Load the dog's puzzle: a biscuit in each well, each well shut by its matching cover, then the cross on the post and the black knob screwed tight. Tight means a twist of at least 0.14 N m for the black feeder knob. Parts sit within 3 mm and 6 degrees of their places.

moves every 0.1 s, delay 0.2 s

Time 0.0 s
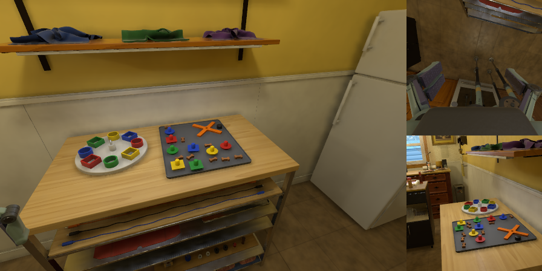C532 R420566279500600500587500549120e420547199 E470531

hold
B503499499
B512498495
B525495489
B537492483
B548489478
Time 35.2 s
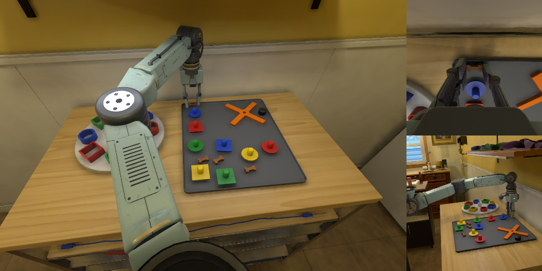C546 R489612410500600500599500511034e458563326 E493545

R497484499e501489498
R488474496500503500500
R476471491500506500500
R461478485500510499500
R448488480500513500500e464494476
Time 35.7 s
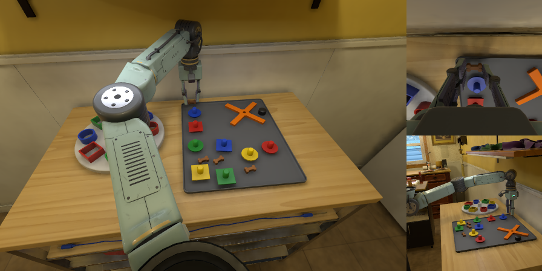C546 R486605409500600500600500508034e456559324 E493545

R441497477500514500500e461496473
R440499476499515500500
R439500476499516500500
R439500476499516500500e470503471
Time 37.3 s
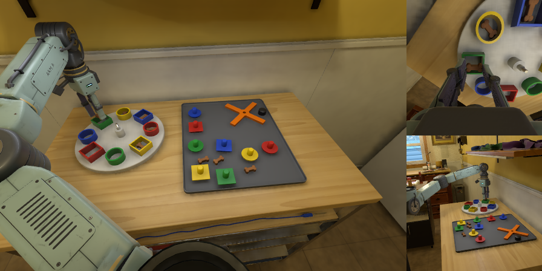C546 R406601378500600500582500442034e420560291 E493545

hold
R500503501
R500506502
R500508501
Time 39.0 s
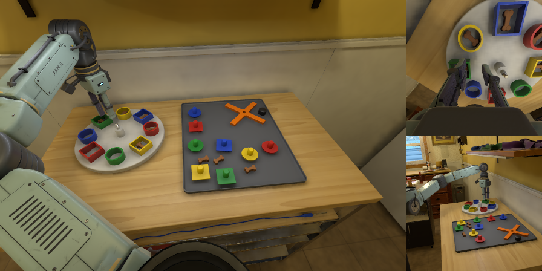C546 R422599376500600501578501438026e419558287 E493545

R566500482499506499500e500498499
R565500480499506499500e502497502
R565500478500506499500e503497504
R563500476500506499500e504497506
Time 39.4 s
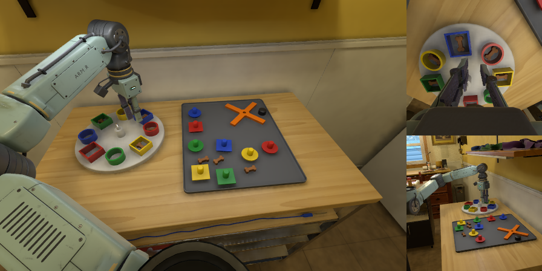C546 R445599370499600500574501432026e418557286 E493545

R562500475499506499500e506496509
R561501473499506499500e507496511
R561503471499506499500e508497513
R561505468500506499500e510496515
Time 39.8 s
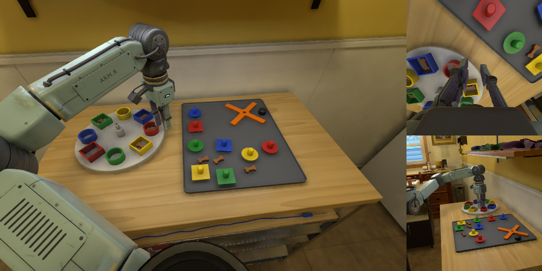C546 R474599359499600500567501426026e421555289 E493545

R559507467500506499500e512496517
R555508467499505499500e514494518
R550507469499505499500
R537506476499504499500
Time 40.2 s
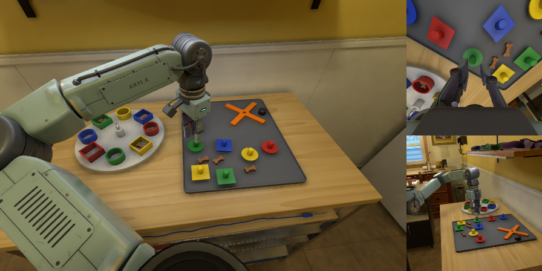C546 R499601345499600501560501420026e426553296 E493545

R524504484
R511502492500501499500
hold
hold
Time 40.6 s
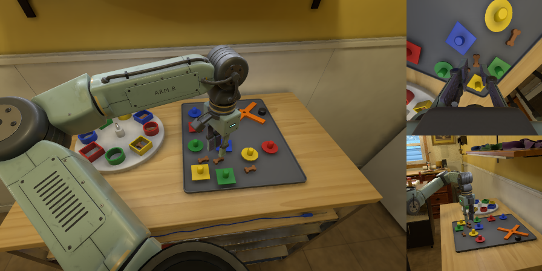C546 R512603336500600500557500418026e430552300 E493545

hold
R500503501
R501507501
R501513501
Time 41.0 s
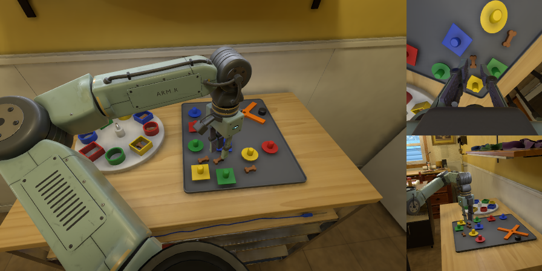C546 R513603336500600500556500417026e430552300 E493545

R501518501
R500519501e500505502
R500515500
R500508500
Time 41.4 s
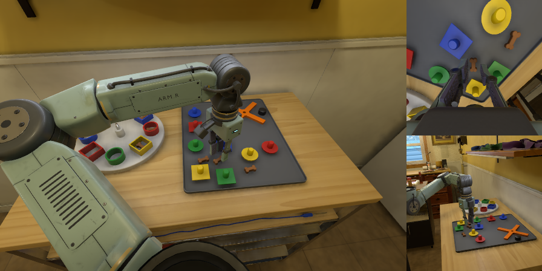C546 R513608336500600500556500417026e429554301 E493545

R500504500500500500489
hold
R500501500
hold
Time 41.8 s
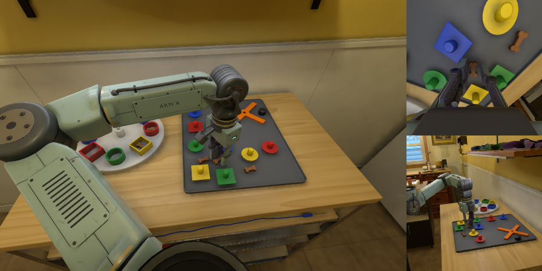C546 R513613336500600500556500417024e429556302 E493545

hold
hold
hold
R499492500
R497483500
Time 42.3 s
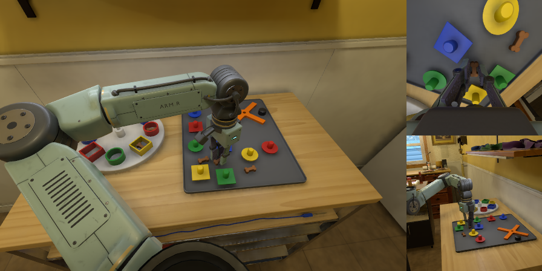C546 R513613336500600500556500417018e429556302 E493545

R486474501500498500500
R471471502500497500500
R452478502499495500500e476499464
R438489503499494500500e472504455
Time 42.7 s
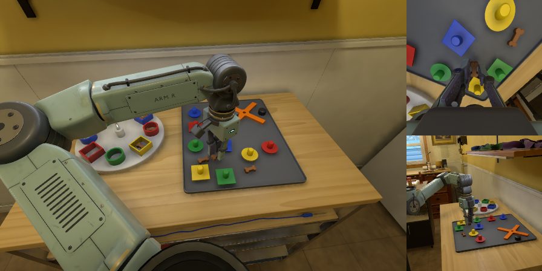C546 R507604337500600501558500419018e426553297 E493545

R429496504500493500500e472510451
R427499503500493501500e475514453
R427501503500492501500e482500450
R426501504500492501500e488493452
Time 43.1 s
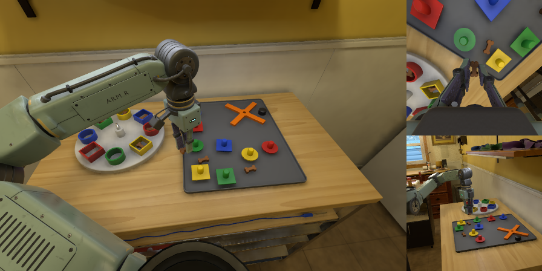C546 R480600338501600500565499424018e415557278 E493545

R426500504500493501500e491497459
R427500504500493501500e492506468
R426501504500492501500e494507475
R427501504500492501500e497502480
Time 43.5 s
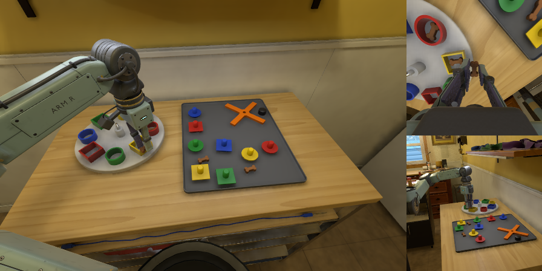C546 R453600340501600500572499431018e411556263 E493545

R430500504500493501500e501490484
R437500504500494501500e502490490
R452502503500495501500e501495495
R470504502
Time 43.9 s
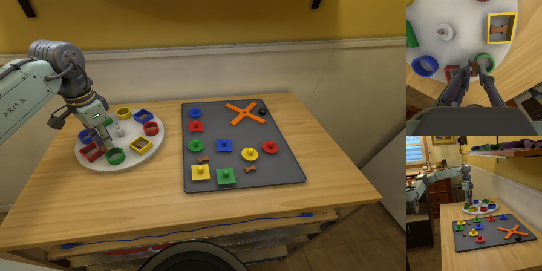C546 R421600342501600500580499440018e410555254 E493545

R486503502501499502500
R495502501
hold
hold
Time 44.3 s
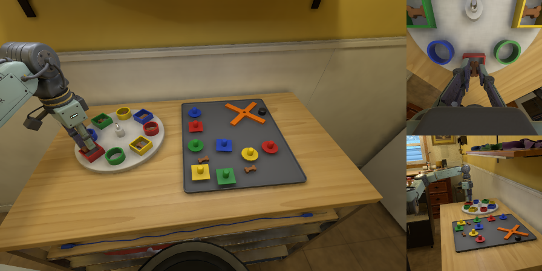C546 R413601342500600500581500442018e409556253 E493545

R500502501
R500505501
R500507501
R500507501500500500510
R500505500500500500508
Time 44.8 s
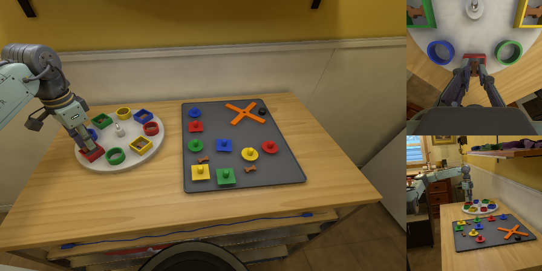C546 R413602342500600500581500442018e409556253 E493545

hold
hold
hold
hold
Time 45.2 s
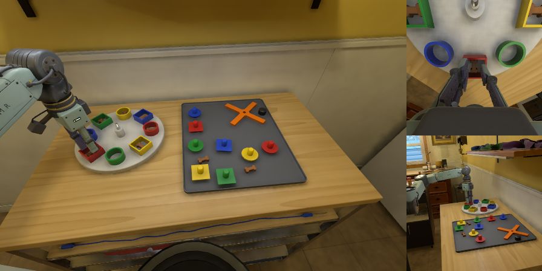C546 R413605342500600500581500442026e409557253 E493545

R505493500500503500500
R512487500500508500517
R529487499500520500500
R545492497499531500500e501497505
R559496497499541500500e501499508
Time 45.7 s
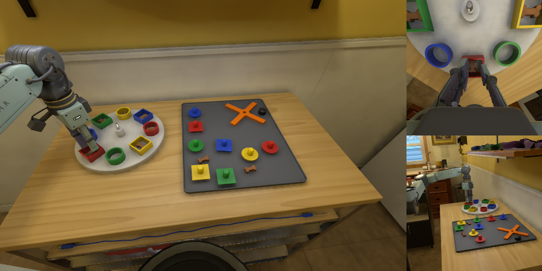C546 R416601342500600500577500436026e409557254 E493545

R567498496500547500500e501502514
R569500496500548499500e501506520
R571500496499549499500e504496523
R570502496499548499500e508489527
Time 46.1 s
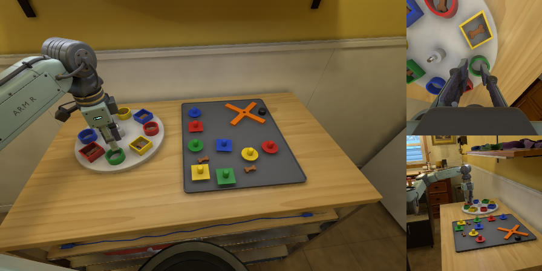C546 R440600341499600501527501404031e410557259 E493545

R570503496500549499500e509493532
R570504496500549499500e510502540
R570505496500549499500e514506547
R568506497499547499500e517508550
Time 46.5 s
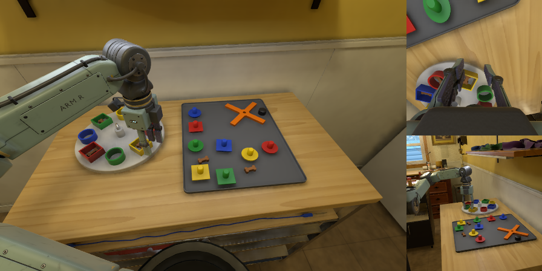C546 R465600339499600500468500405043e412554267 E493545

R562506497500543499500e520507548
R546505498500532499500
R529503498500520499500
R513502499500509499500
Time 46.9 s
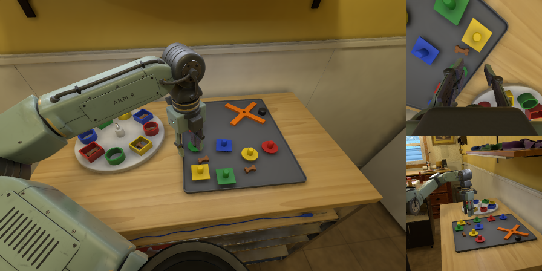C546 R495603337499600500413500450043e421557290 E493545

hold
hold
hold
R500502501
